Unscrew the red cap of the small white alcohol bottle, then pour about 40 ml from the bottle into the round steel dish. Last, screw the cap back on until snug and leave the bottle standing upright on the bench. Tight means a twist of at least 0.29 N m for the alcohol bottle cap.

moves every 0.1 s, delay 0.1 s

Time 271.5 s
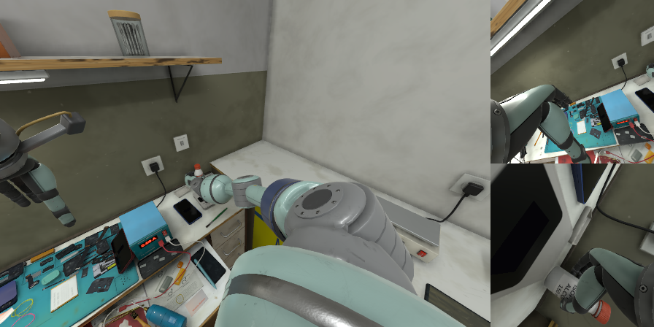C534 R429649440517525595402517512041t516516624i520574625m503571625r487568621e503589346 L409559304501600501586500448096t515512623i521394624m504394625r487393622e399505214

Li501500500r500508501
Li502500500m501500500r500538496
Rt500530492i500483496r501496499 Lm502500500r502563471
Li502500500r502554450
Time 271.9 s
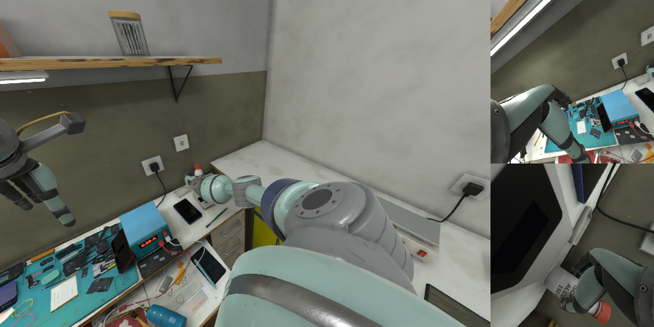C534 R429649440517525595402517512041t516516624i520574625m503571625r487568621e503589346 L409559304501600501586500448096t515512623i522395624m504394625r487406623e399505214

Lr503528454
Lr501505472
Lr500500491
Rt499529493 Lr500499495
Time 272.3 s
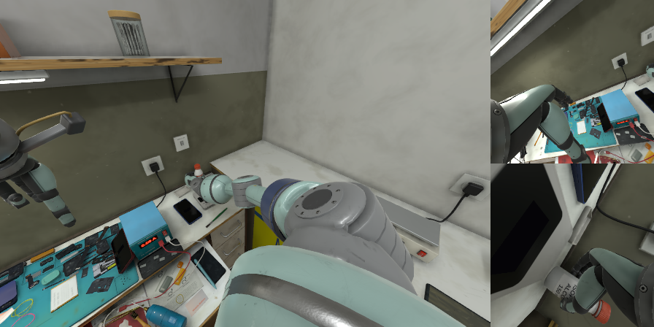C534 R429649440517525595402517513041t516517624i521574625m503571625r488568621e503589346 L409559304501600501586500448096t515512623i524395624m506394625r490460569e399505214

R503493495 L502500499500501500500t500497501i500506501m500503500
R503487494 L502502499500503500500t500493501i500510501m500507500
R503479492500500500500 L502505498500506500500t500490501i500512501m500510500
R502471489e507488510 L503508498500508500500t500489501i500511500m500511500
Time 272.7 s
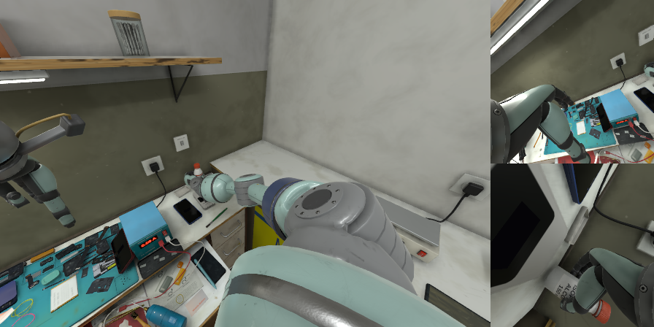C534 R429647439517525595402517512041t516517624i521573625m503571625r488568622e505589347 L409560304501600500584500446092t515507624i524403626m506399625r490460566e399505213

R502466486500499500500 L503509498500510500500t500490500i500510500m500511500
R503465479500496500500 L503511497500512500500t500490500i500511500m500511500
R505468472500494500500 L503512497500513500500t500489500i500505500m500511500
R507472463500493500500 L503513497500514500500t500490500i500504500m501506500
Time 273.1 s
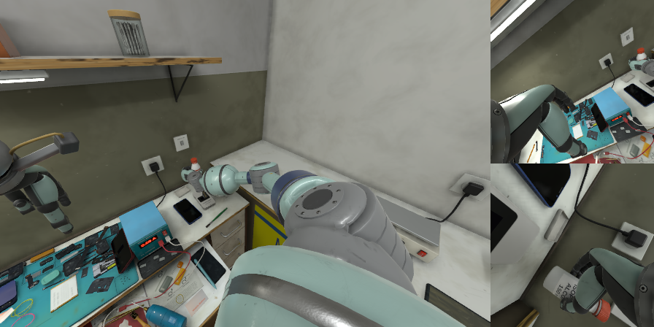C534 R429635434514525596402517510041t516516624i521573625m503571625r488568622e517582354 L410563304501600500576500435068t515496625i524415626m506411625r490460566e396509211

R509475456499490500500 L503514497500515500500t500496500i500504500m501505500
R511481451499488500500 L503515497500515500500t500497500m500504500
R512486449500488500500 L503515497500515500500t500497500i500502500m500503500
R512490447500487500500 L503515497500516500500t501485498i499507499m500507498r500500498
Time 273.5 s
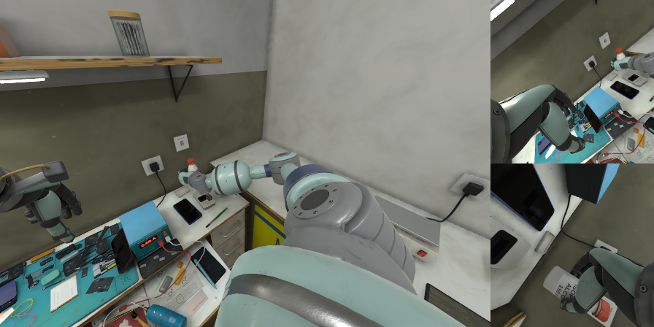C534 R431624416500526597402518496040t516517624i521573625m503571625r488568622e533575358 L410570303500600500560500420053t515488625i524420626m507419625r490460566e392514207

R512494447500486500500 L502515498501516500500t500499500i500500499m500501500r500501500
R512496448500486500500e514493500 L503515498501516500500i500499500r500500501
R511498447500486500500 L503515497500516500500m500497501r500500501
R509497447500485500500 L503515497500516500500
